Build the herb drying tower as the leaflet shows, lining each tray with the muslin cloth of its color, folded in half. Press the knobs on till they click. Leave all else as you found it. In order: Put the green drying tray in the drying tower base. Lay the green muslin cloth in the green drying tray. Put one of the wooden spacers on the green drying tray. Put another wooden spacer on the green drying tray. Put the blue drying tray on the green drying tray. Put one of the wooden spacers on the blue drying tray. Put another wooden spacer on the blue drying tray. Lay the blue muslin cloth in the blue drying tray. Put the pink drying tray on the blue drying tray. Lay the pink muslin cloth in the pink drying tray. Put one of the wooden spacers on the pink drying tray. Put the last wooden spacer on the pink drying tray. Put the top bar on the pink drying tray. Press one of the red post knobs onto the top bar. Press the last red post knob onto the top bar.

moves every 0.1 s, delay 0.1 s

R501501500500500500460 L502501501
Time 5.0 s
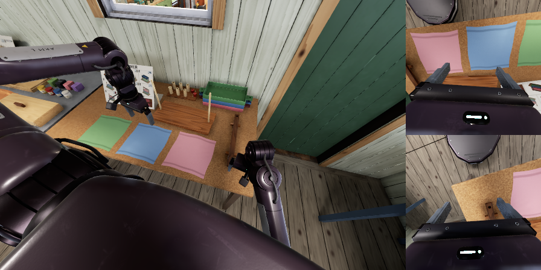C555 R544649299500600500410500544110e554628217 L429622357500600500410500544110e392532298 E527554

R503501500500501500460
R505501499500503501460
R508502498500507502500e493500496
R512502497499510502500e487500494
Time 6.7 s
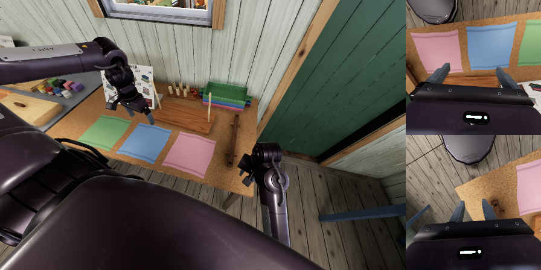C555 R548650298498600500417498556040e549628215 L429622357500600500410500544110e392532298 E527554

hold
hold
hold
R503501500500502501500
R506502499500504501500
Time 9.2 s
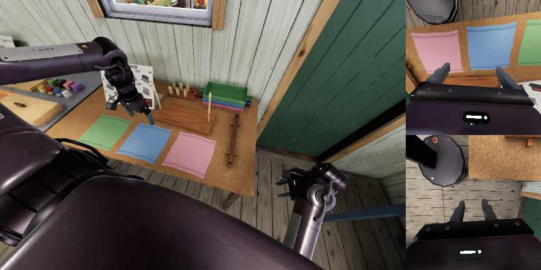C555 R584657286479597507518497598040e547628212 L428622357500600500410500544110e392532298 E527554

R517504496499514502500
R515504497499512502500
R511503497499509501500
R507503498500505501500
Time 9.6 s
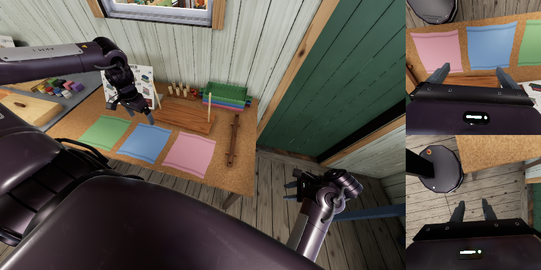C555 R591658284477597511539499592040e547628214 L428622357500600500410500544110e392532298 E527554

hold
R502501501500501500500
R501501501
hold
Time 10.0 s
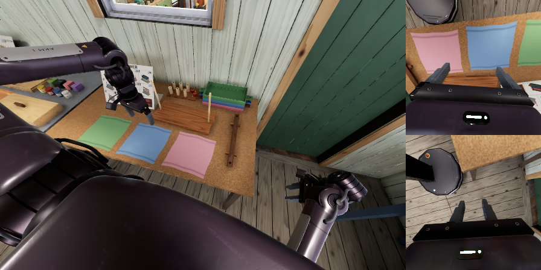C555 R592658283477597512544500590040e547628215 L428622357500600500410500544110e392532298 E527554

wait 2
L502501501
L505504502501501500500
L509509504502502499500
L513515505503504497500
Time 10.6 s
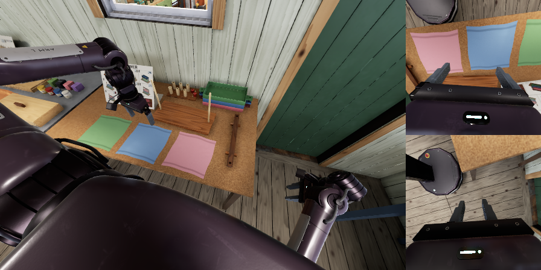C555 R592658283477597512544500590040e547628214 L429623357500600501411500545110e392532298 E527554

L519521506505505496500
L525526507507505495500
L531529508508506493500
L537530508509505492500
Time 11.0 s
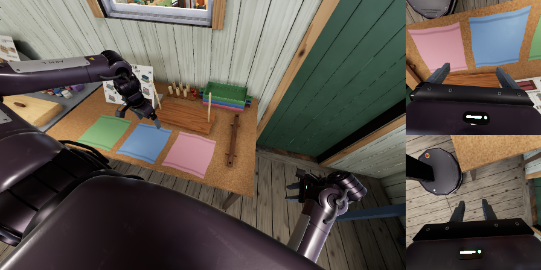C555 R592658283477597512544500590040e547628214 L436631359506599508414501551110e391539299 E527554

L542530507511504491500
L547529506513502490500
L551526506514500488500
L552520505514496487500
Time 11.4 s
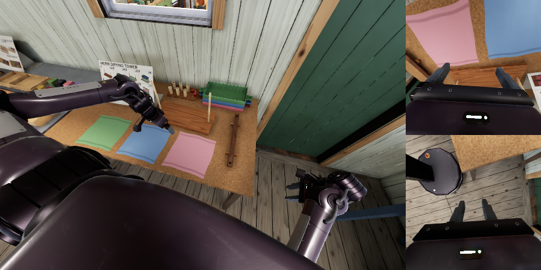C555 R592658283477597512544500590040e547628214 L453644361520595523418504557110e388556297 E527554

L550515503514492487500e500539486
L545509501514488487500e501542480
L537504499512484488500e503541477
L528501497509480489500e505540473
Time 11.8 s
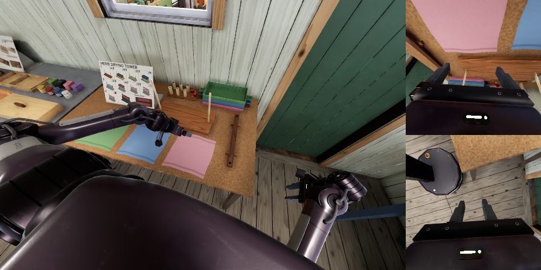C555 R592658283477597512544500590040e547628214 L471651361533585542414508551110e389576291 E527554

L518499494506476490500e507539468
L507499490503473491500e509537464
L498500485499471492500e511534462
L490503478495470494500e514531460
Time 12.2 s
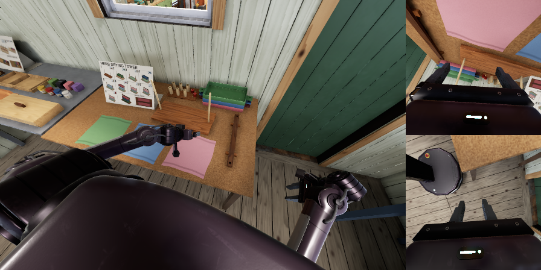C555 R592659283477597512544500590040e547628215 L481651359526573563403520517110e393594278 E527554

L485506472491469495500e516527459
L483508466487470495500e517522460
L483510460484471495500e517517462
L485511456483473495500e518512464
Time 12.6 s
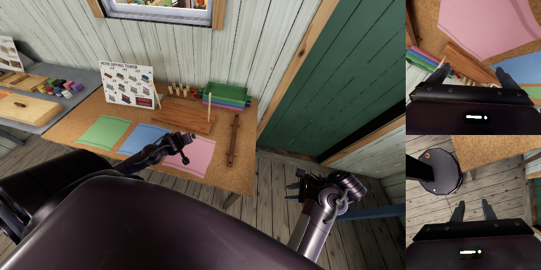C555 R592658283477597512544500590040e547628215 L475652348506578562407527474110e401607260 E527554

L488510454481476495500e518510466
L492508453481478495500e518507469
L497507454481481495500e516504472
L500504457482483495500e515502476
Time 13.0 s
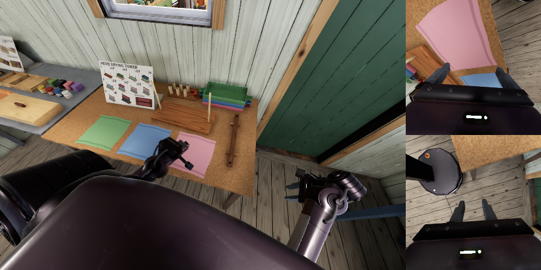C555 R592658284477597512544500590040e547628215 L468657325493594533431520430110e410613244 E527554

L503502462484486494500e513501478
L505501469487489495500
L505500475489491496500
L504499482492494497500
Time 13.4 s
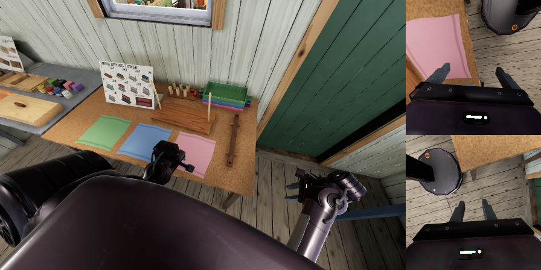C555 R592658284477597512544500590040e547628215 L468658308497600508450506414110e417614235 E527554

L504500490495496498500
L503501496
hold
hold
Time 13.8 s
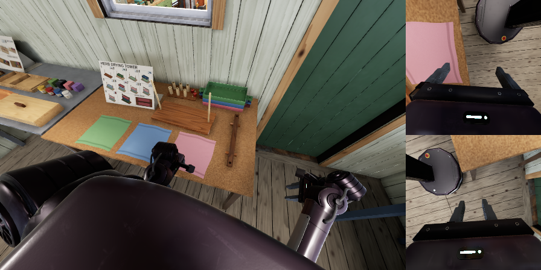C555 R592658284477597512544500590040e547628215 L469657302500600500456500410110e420614231 E527554

L501500501
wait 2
L502501501
L503501501
hold
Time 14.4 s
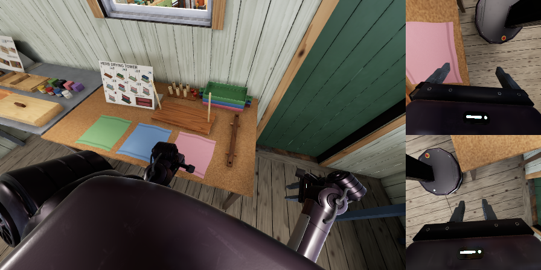C555 R592658284477597512544500590040e547628215 L470657302500600500456500410110e420614232 E527554

hold
L501500501
B503504502
B508514508
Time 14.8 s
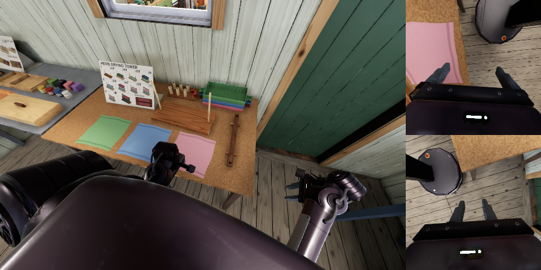C555 R592658284477597512544500590040e547628215 L470657302500600500456500410110e420614232 E527554

B515526514
B522536520
B527544524
B530550527
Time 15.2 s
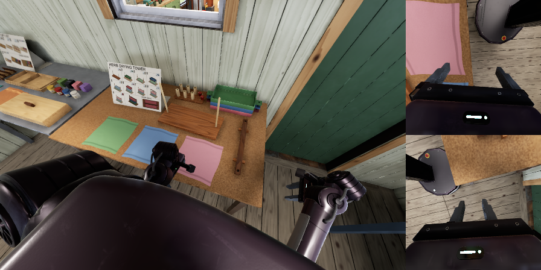C555 R592659283477597512544500590040e548628211 L469657302500600500456500410110e421615229 E527554

B530552528
B528549527
B525544524
B521537520
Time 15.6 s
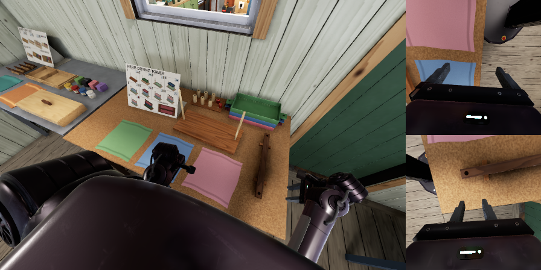C555 R593658281477597511544500590040e549628209 L470657300500600500456500410110e421613227 E527554

B515527515
B508514508
B505505502
B510504500
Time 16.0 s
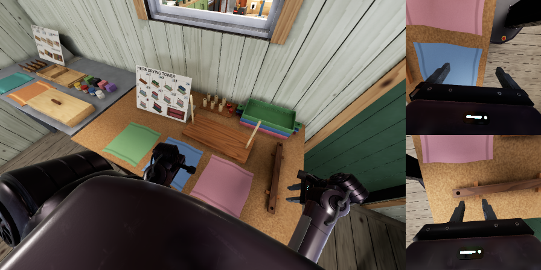C555 R593658281477597511544500590040e548628211 L471657299500600500456500410110e420613228 E527554

B521509500
B533516500
B543521500
B549524499
